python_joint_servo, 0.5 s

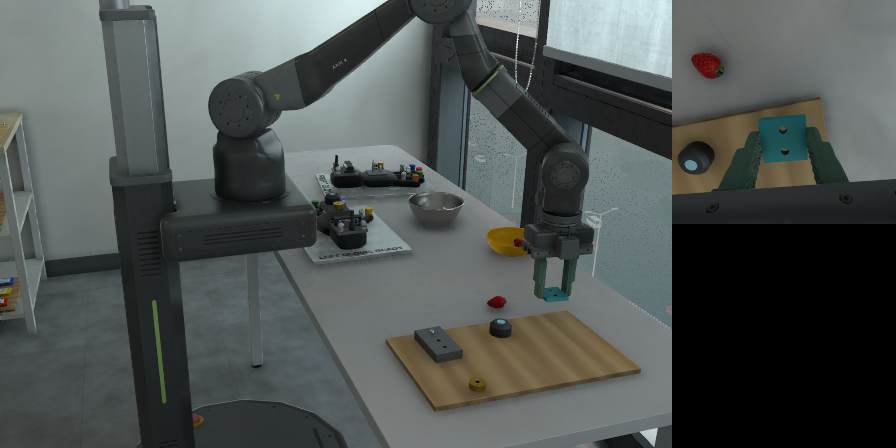R joints 34 67 65 0 47 63, 535 -394 67, 0 -1 -100, 99 -11 1, 41. Torso joints 525. Base. Camera -165 -1411 637, 26 90 -35, 96 -28 0
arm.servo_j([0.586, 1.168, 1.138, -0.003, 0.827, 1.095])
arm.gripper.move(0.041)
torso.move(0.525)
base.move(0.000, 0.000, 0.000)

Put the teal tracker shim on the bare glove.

arm.servo_j([0.352, 1.018, 1.463, 0.005, 0.660, 1.062])
arm.gripper.move(0.001)
